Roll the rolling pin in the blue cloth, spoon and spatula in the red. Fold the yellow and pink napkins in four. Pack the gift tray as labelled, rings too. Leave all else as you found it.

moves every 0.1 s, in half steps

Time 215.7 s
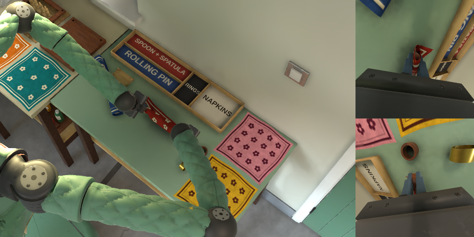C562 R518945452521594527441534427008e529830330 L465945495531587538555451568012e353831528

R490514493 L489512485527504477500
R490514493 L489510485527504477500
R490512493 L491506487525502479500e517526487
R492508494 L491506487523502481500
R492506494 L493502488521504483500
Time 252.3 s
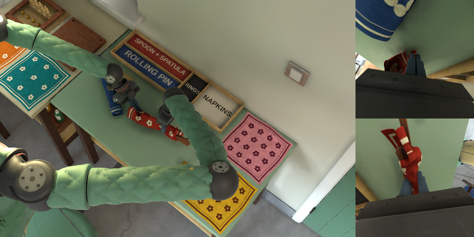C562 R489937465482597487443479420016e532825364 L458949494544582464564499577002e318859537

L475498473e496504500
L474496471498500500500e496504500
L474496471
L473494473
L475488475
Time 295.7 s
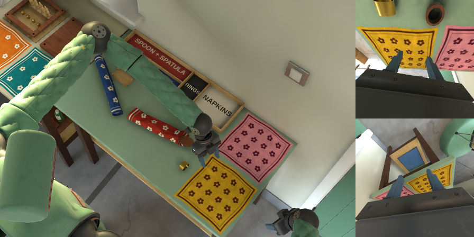C562 R595931363471592526419491442060e567828242 L537933426522593470582500558060e425827501

hold
hold
hold
hold
hold
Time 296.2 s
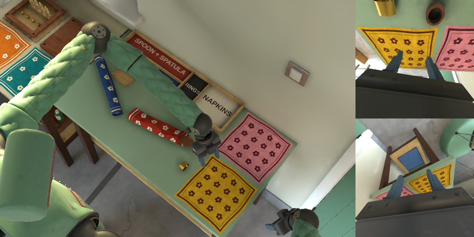C562 R595932363471592526419491442060e567828242 L537933426522593470582500558060e426827501

hold
R486498507498496496497 L494498496504496502497
R475502515494492492500 L492502492508492506500
R461506526493490490500 L491508485510490509500
R444512535493488488495 L489512479510490509495
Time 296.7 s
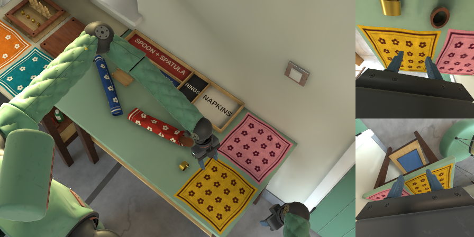C562 R588933368476595520422493437052e568828245 L535935424519595476578501563052e429824499

R434516542491488485500 L487514477512488509500
R423518550491486485497 L483518473511486511500
R421520552491486485500e534500574 L482520471511488511500e550492461
R421522550491486485500 L484520471513488511495e552494459
R425520548491486485500 L485520473513488511500e548504461
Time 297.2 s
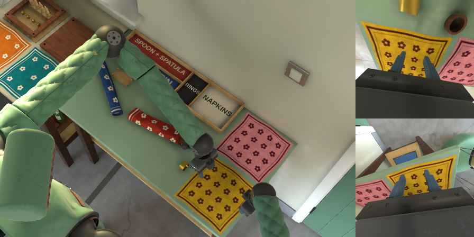C562 R568939381487599509430498428049e575828261 L532941416511599489570500572047e440820491

R436522541493488488495 L485522477511488511497e542510464
R448522533493490488500 L487522481511490511500e540510464
R463520522493490488500 L491518487510492509500
R477522511494494492500 L494518492508494506500
R486520507496498496500e510502539 L498516494504498504500
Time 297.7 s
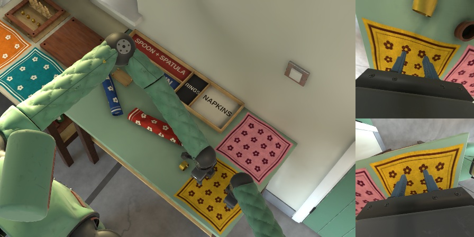C562 R558947388496600502436500423044e580832276 L530947412504600497564500577044e449820483

R492524502496500496500 L496520498504500504500
R494524502496500496497 L496520500504500504497
R494520502498500496497 L496518498502500502497
R496514502 L498512498502500502500
R498510500498500498500 L498508498
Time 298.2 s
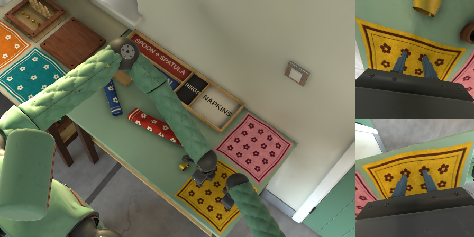C562 R557953388499600500436500423041e581833281 L530953412500600500564500577041e452823481

R498506500 L498506498
R496502500 L498502500
R496500500 L498500500
hold
L496498500
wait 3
L498498500
R498498498
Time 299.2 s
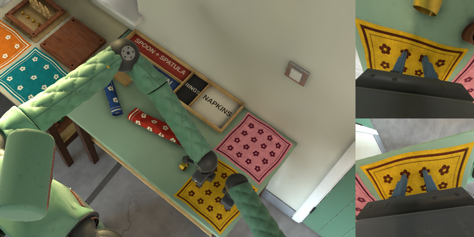C562 R557954388500600500436500423041e581834283 L530954412500600500564500577041e452825480

R500500498
hold
hold
R498500498500500500496 L498498500500500500496
hold
hold
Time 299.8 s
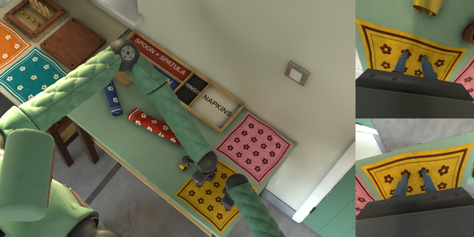C562 R558954388500600500436500423037e581834282 L530954412500600500564500577037e452825480

hold
R498500500500500500495 L498500500500500500496
hold
hold
R498500498498500500496 L496500500500500498495
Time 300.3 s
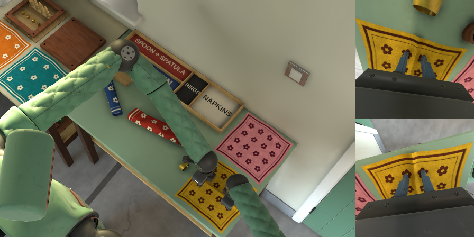C562 R558954388500600500436500423032e581834282 L530954412500600500564500577033e452825480

hold
hold
hold
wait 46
R498500498500500500495 L498500500502500500495
hold
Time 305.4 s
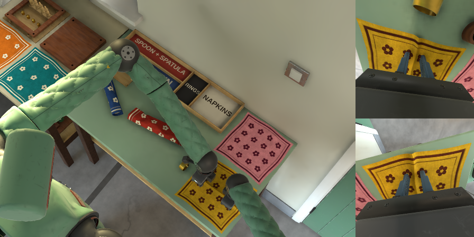C562 R558954388499600500436500423026e581834282 L530954412501600500564500577024e452825480

R498500498500500500495 L496500500500500500500
hold
hold
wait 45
R496500500498500500495 L498500502500500500495
hold
